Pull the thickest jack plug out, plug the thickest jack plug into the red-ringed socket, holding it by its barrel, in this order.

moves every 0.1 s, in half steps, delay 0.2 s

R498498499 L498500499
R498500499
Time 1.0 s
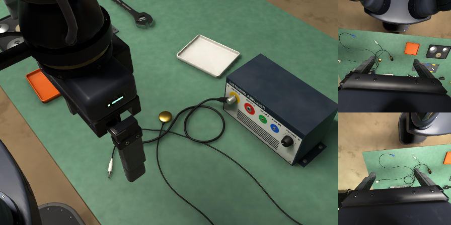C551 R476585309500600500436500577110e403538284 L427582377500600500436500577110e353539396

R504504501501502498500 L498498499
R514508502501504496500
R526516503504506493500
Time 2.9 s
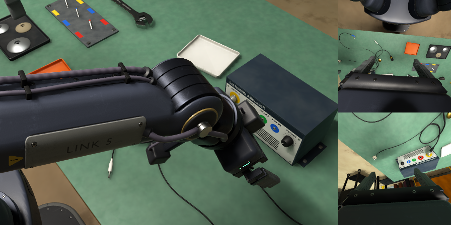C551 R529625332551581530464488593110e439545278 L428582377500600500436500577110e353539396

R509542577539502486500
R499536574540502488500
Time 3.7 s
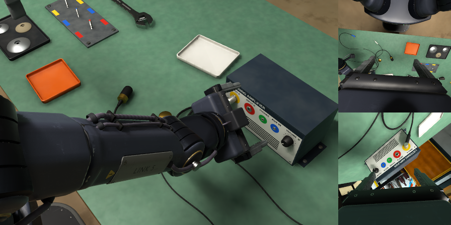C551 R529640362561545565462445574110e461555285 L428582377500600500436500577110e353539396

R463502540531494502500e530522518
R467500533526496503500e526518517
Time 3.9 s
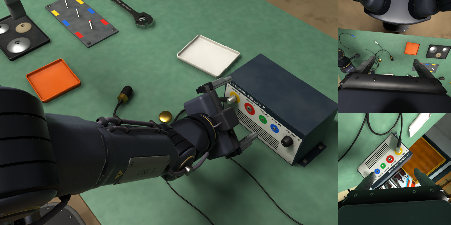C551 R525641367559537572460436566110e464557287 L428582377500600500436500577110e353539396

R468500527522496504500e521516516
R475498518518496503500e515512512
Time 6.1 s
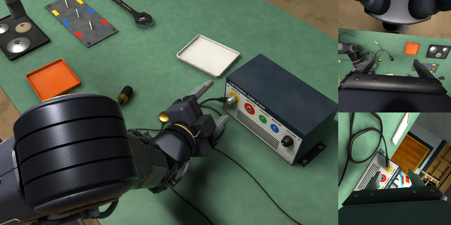C551 R518650377554521581460421547070e477570294 L428582377500600500436500577110e353539396

R515524529500500500460
R517516529500500500468
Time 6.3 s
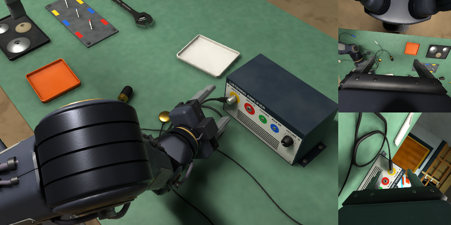C551 R519654379554521581460421547067e479573296 L428582377500600500436500577110e353539396

R514510524
R510504517
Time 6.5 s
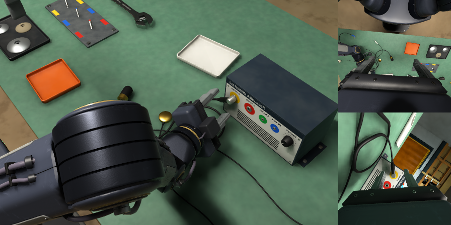C551 R521656382554521581460421547039e481575299 L428582377500600500436500577110e353539396

R504500509
hold
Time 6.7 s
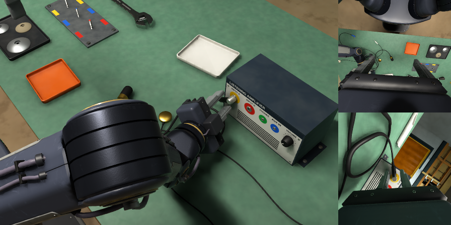C551 R522657384554521581460421547028e482577300 L428582377500600500436500577110e353539396

hold
R498498499500500500472
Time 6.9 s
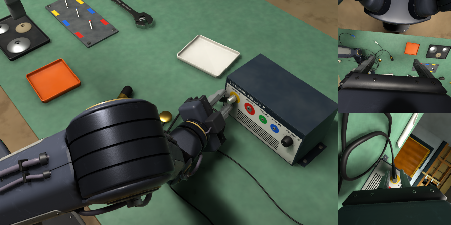C551 R523657385554521581460421547028e482577300 L428582377500600500436500577110e353539396

hold
hold
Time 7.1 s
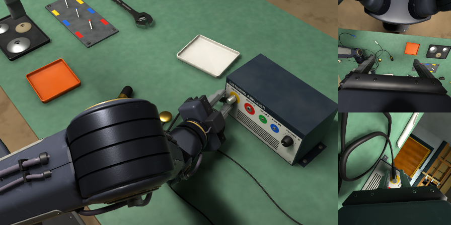C551 R523657385554521581460421547021e482577300 L428582377500600500436500577110e353539396

hold
hold
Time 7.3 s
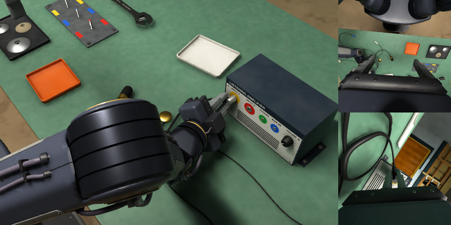C551 R523658385554521581460421547011e482577300 L428582377500600500436500577110e353539396

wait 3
R498494501
hold
hold
R491496502
R485498500
R480500497
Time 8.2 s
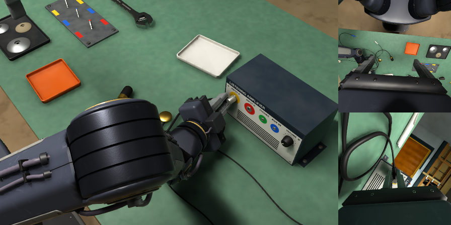C551 R523658385554521581461421547011e482577300 L428582377500600500436500577110e353539396

R473500493
R467500485500498500500
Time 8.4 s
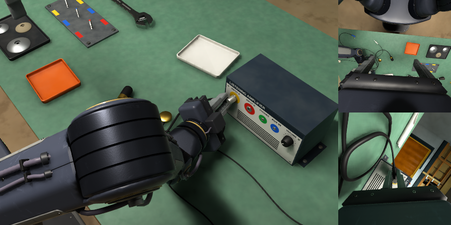C551 R523658385555521581461421547011e482577300 L428582377500600500436500577110e353539396

R463498482
R466496479
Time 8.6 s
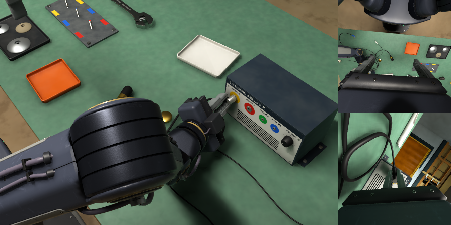C551 R522658384556520581461421547012e482577300 L428582377500600500436500577110e353539396

R481498478 L498500501
R490500485
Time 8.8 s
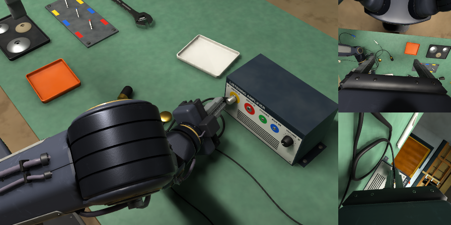C551 R518657382555520581460421546000e481576298 L427582376500600500436500577110e353539396

hold
hold
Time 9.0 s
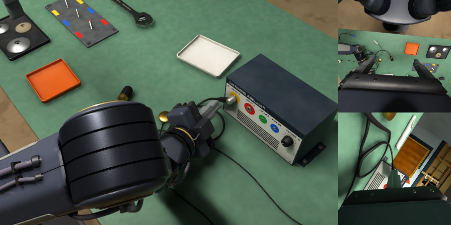C551 R516657380554520581460421546000e481575297 L427582377500600500436500577110e353539396

R498498499500500500524
hold
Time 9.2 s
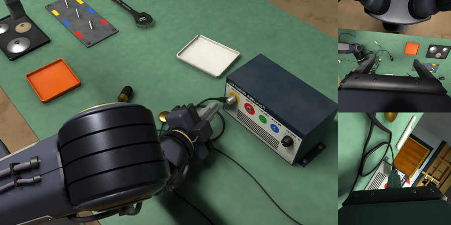C551 R516657380554521581460421546000e481575297 L428582377500600500436500577110e353539396

hold
hold
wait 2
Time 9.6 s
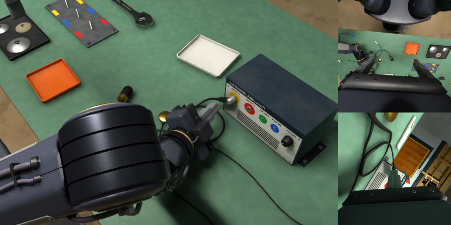C551 R516657380554521581460421546002e481575297 L428582377500600500436500577110e353539396

R498498501
R507498506
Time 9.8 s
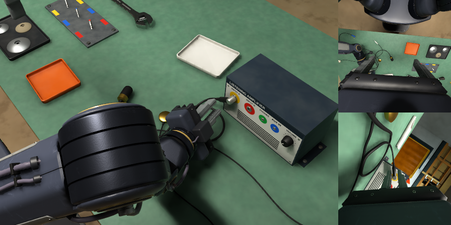C551 R516657380554521581460421546024e481575297 L428582377500600500436500577110e353539396

R515500512
R524500519
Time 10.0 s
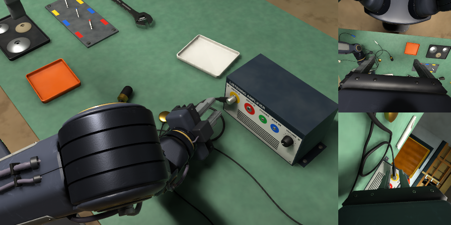C551 R517657380554521581460421547024e481575297 L428582377500600500436500577110e353539396

R523500521499502502500
R520498518
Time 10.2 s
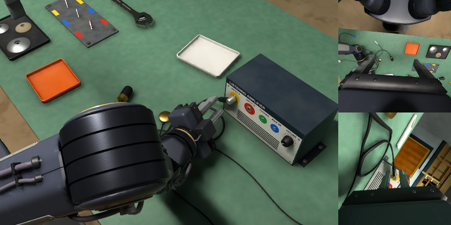C551 R520657382554520581460421546024e482576298 L428582377500600500436500577110e353539396

R513496514500500500500
R508498508
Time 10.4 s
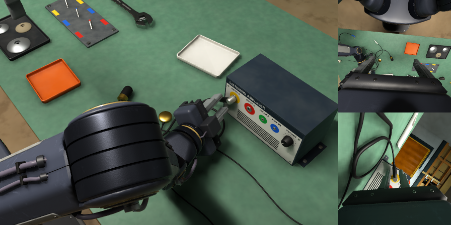C551 R522658384555521581461421547024e482577299 L428582377500600500436500577110e353539396

R501498502
hold
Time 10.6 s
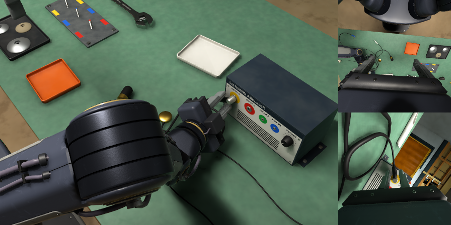C551 R523657385555521581461421547024e482577300 L428582377500600500436500577110e353539396

R496498499500500500476
hold
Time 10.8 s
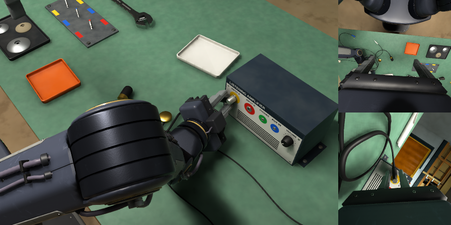C551 R523657385555521581461421547024e482577300 L428582377500600500436500577110e353539396

R498498499
hold
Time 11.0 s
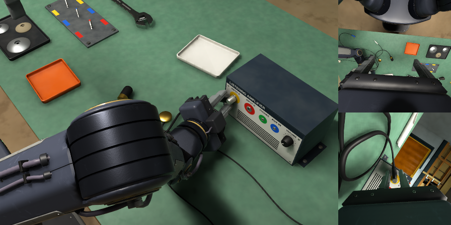C551 R523657385555521581461421547012e482577300 L428582377500600500436500577110e353539396

hold
hold
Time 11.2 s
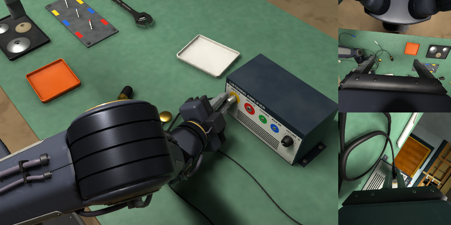C551 R523657385554521581461420547011e482577300 L428582377500600500436500577110e353539396

R494498500
R492500500
R488502499
R484502498
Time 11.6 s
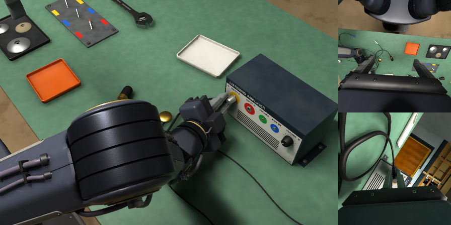C551 R523658385555521581461421547011e482577300 L428582377500600500436500577110e353539396

hold
hold
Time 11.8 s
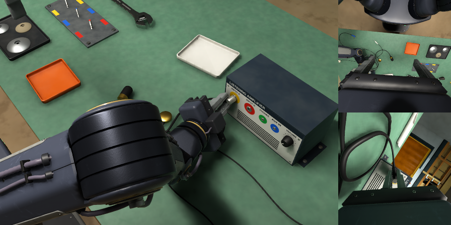C551 R523658385555520581461421547011e482577300 L428582377500600500436500577110e353539396

R481506495
R479508494
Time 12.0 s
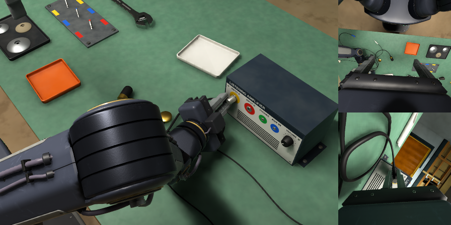C551 R523657385556520581461421547011e482577300 L428582377500600500436500577110e353539396

hold
R482508497
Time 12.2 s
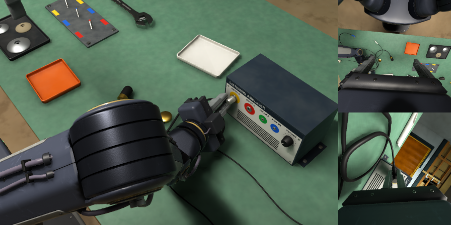C551 R523658385556519581461421546011e483577300 L428582377500600500436500577110e353539396

hold
hold
R481506495
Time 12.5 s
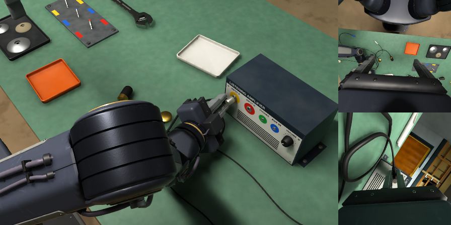C551 R522658384556519581460421546011e483577300 L428582377500600500436500577110e353539396

R479506494
R477504492
R476504489
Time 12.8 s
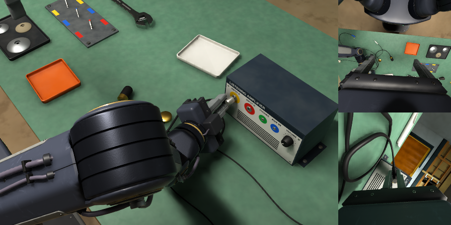C551 R522658384556519581461421546011e482577300 L428582377500600500436500577110e353539396

R474502487
R477500486
